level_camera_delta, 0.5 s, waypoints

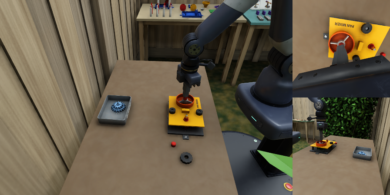R 162 521 647, 0 100 0, 33 0 -94, 0. Base. Camera 617, -1 64 77, 100 2 0

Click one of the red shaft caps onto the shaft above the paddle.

R502520500500500500500 B500500500
